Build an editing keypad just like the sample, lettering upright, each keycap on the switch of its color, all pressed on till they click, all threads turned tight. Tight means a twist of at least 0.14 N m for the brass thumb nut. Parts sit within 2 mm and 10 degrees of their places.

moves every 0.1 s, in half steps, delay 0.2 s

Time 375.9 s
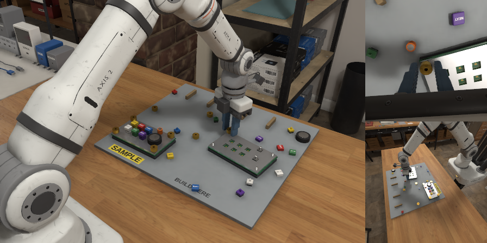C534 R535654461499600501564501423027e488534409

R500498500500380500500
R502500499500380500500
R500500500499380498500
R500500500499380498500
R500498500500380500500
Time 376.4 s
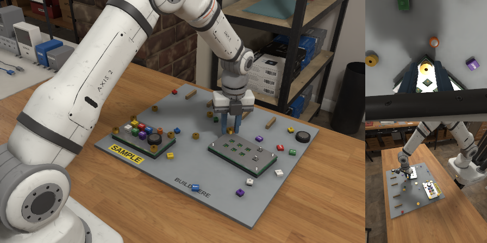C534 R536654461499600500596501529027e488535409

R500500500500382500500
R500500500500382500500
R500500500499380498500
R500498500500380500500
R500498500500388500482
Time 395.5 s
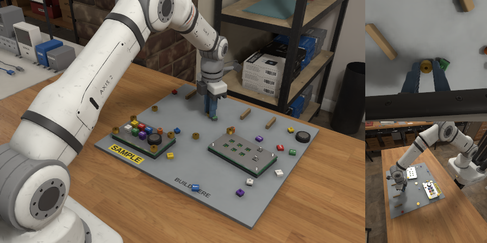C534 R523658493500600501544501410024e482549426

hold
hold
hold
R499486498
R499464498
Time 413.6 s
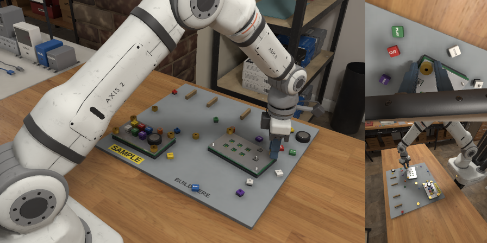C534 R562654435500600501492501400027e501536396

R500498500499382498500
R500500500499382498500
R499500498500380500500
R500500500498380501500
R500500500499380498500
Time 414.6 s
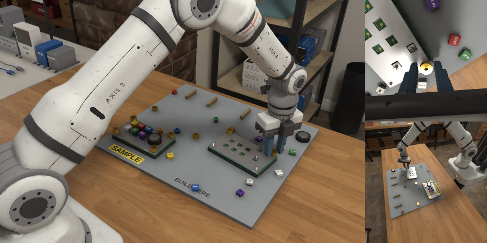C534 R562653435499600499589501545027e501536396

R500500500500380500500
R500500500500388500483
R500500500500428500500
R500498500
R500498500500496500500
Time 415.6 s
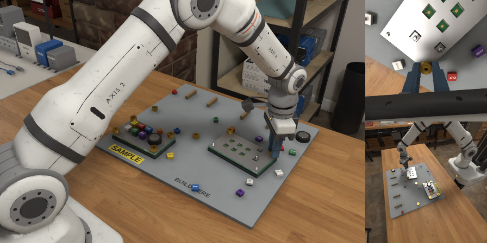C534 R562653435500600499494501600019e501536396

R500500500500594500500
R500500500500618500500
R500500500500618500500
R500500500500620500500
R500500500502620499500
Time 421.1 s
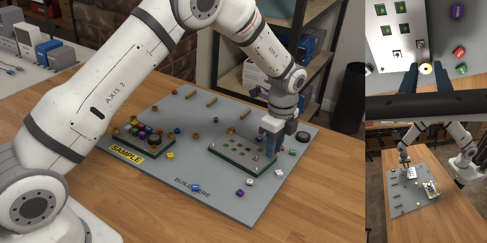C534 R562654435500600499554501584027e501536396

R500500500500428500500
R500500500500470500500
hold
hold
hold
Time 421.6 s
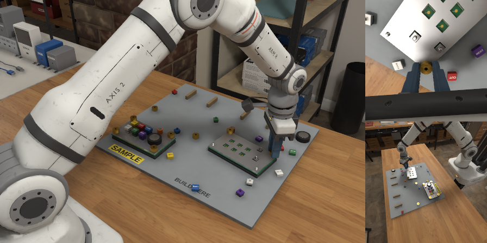C534 R562653435500600499494501600019e501536396

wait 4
R500500500500546500500
R500500500500594500500
R500500500500618500500
R500500500500620500500
R500500500500620500500
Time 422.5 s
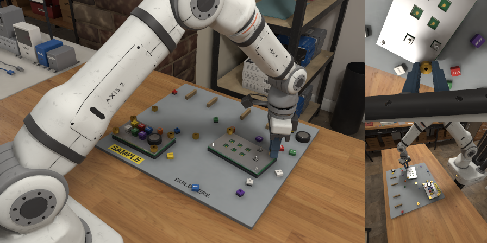C534 R562653435500600499525501597019e501536396

R500500500500620500500
R500500500500618500500
R500500500502618499500
R501500502503620500500
R501500502501620502500
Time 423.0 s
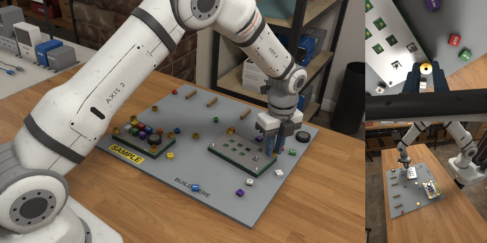C534 R562654435499600499597501526019e501536396

R501500502500620500500
R501500502500620500500
R501500502502620499500
R501500502502618499500
R501500502502618499500
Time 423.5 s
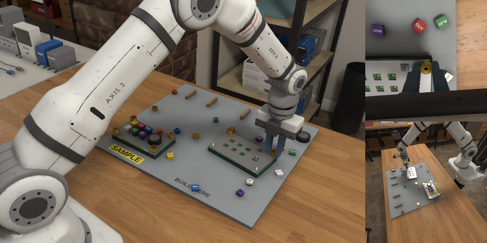C534 R562654435499600500570500429019e501536396

R503500500503620500500
R503500500503620500500
R503500500502620499500
R503500500500620500500
R503500500500620500500
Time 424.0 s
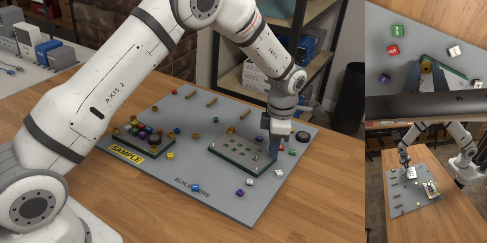C534 R562654435500600501472500404019e501536396

R502500499502618499500
R502500499502618499500
R502500499500620500500
R502500499500620500500
R502500499500620500500
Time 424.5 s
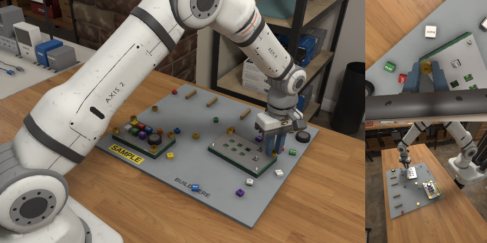C534 R562654435500600500403500476019e501536396

R502500499500612500510
R502500499500572500508
R500500500500530500500
hold
hold
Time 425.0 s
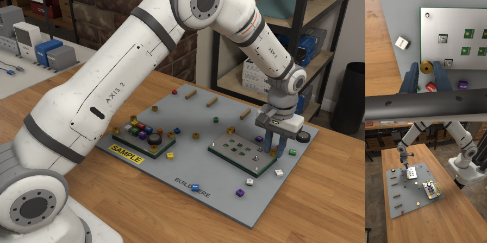C534 R562654435500600500424501565029e501536396

hold
R499486498
R495474503500494500506
R472468522500466500500
R443474545500434500500
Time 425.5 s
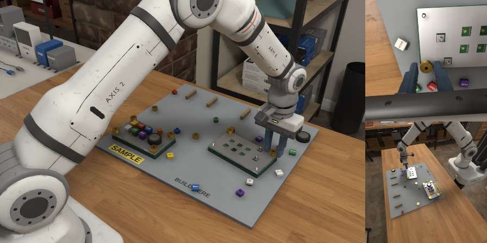C534 R562652435500600499425501566027e501536396

R420484561500412500500
R412494566500402500500
R412500569500398500500
R409500569500396500500
R409500569500396500500
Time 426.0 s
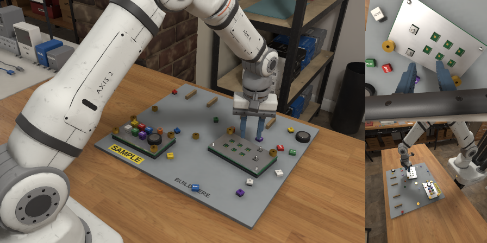C534 R546648448501600500400501506033e492530400

R409500569500396500500
R410500570500396500500
R410500570501396502500
R409500569501396502500
R409500569500396500500
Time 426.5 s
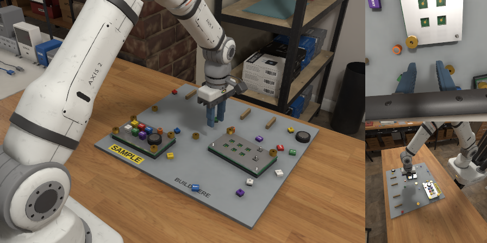C534 R523648466501600500435501424033e480529409

R409500569500396500500
R410500570500398500500
R410500570500398500500
R409500569500396500500
R408500567498396501500
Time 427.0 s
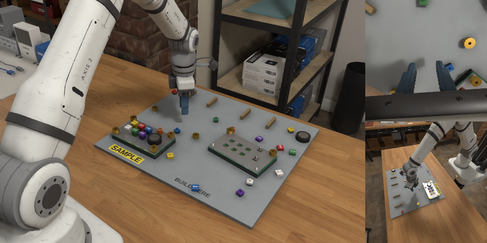C534 R497648486500600501530501405033e466531420

R414502565500400500500
R432518553500422500500
R454530535501446502500
R478524518501472502500
hold
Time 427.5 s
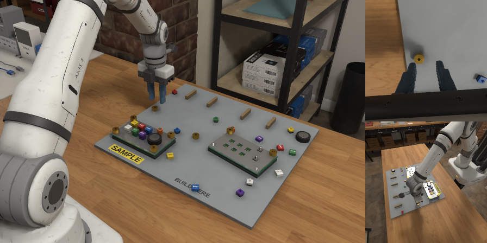C534 R478651501500600500587500452033e457538429

R500500500
hold
R500502500
R500516500500496500500
R500530500500490500500
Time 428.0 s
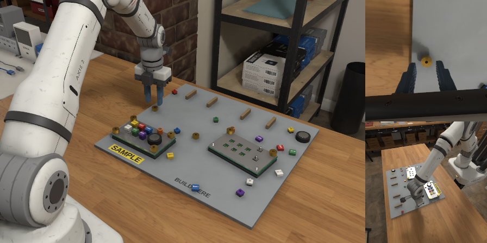C534 R477653502499600500589501455033e457538429

R500532500
R502524499
R502514499
R500508500
R500504500
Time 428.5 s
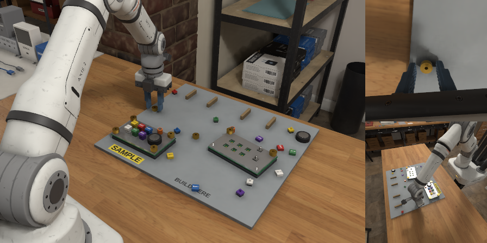C534 R477659501499600500591501459033e458541432

hold
hold
R500498500500500500477
hold
hold
hold
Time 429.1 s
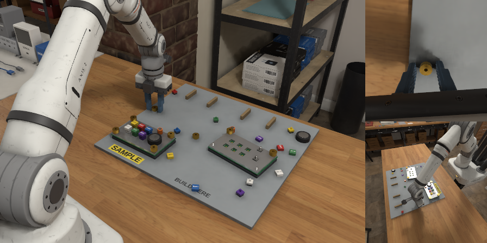C534 R478660501499600500591501459033e458542432

R500500500
hold
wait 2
R500494500
R502484499500496500500
R509456489500484500500
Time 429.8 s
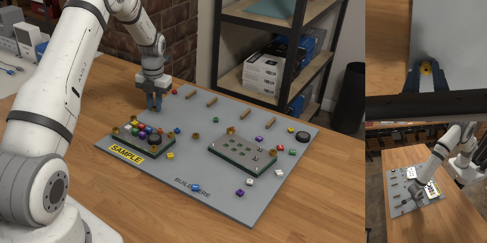C534 R478659501499600500591501459019e458542432

R520434473500464500500
R540438450500436500500
R555462432499412498500
R564480424499400498500
R564486424499396498500
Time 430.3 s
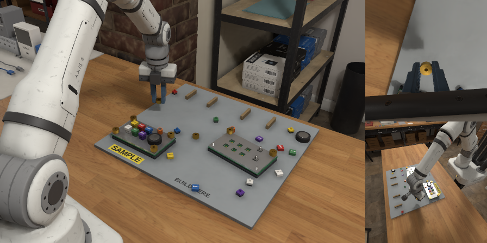C534 R483648494499600500600501491019e459534425

R562488422499394498500
R562488422499394498500
R564488424499396498500
R564488424499396498500
R562488422499394498500
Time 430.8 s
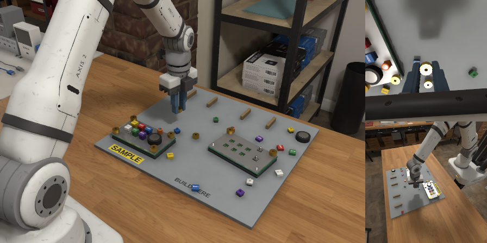C534 R501644473500600500560500580019e467524411

R562488422499394498500
R564488424499396498500
R562490428499398498500
R550504438499414498500
R535516453500436500500
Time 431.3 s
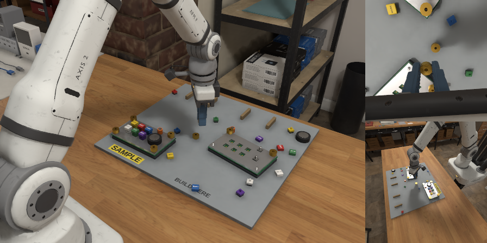C534 R517641453500600500473500596019e474519400

R520516476500466500500
R509506491
R500500500499498498500
hold
hold
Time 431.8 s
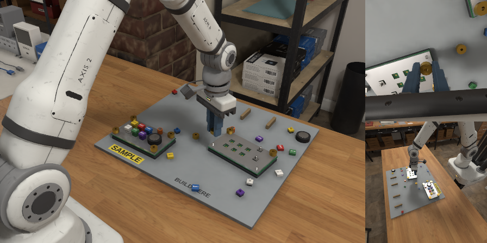C534 R522644447500600500446500584019e477519398

R500518500
R500536500
R500540500
R500528500
R500516500
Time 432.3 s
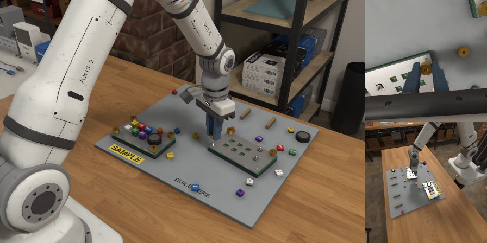C534 R522649447501600499446501584019e479522401

R500510500
R500508500
R499508498
R500508500
R500506500
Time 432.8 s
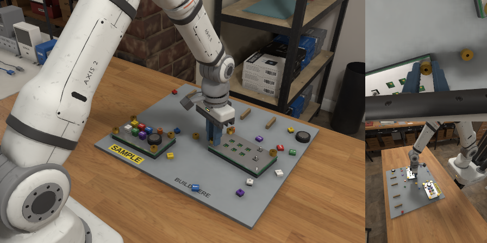C534 R522653447501600500446501584019e480524402

R500504500
hold
hold
R500502500500548500500
R500502500501598502500
R500502500501624502500
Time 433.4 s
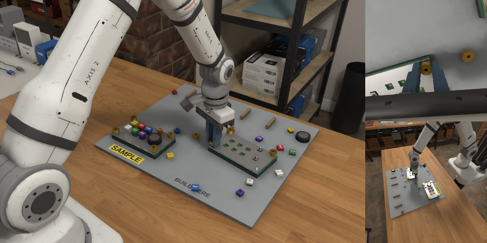C534 R522653447501600500446501584019e481524402

R500502500501626502500
R500502500500626500500
R500502500500626500500
R500502500501626502500
R500502500501626502500
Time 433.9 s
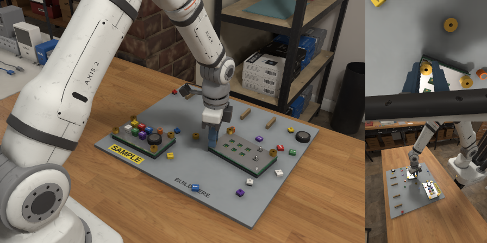C534 R522653447500600499540501592019e481524403

R500502500500628500500
R500502500500628500500
R500502500501626502500
R500502500501626502500
R500502500501626502500
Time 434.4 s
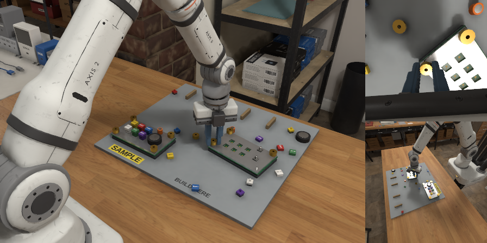C534 R522653447500600500600500505019e481524403

R500502500501626502500
R500502500501626502500
R500500500501628502500
R500500500501628502500
R500500500502626499500
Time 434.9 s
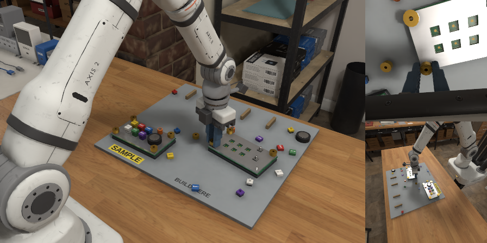C534 R522654447500600500550500413019e481524402

R500500500502624499500
R500500500503624500500
R500500500503626500500
R500500500503626500500
R500500500501626502500
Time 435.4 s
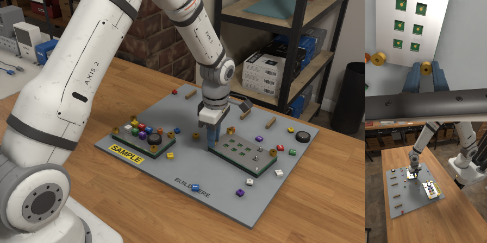C534 R522654447500600500444500417019e481524402

R500500500501624502500
R500500500500624500500
R500500500500618500510
R500500500500578500508
hold
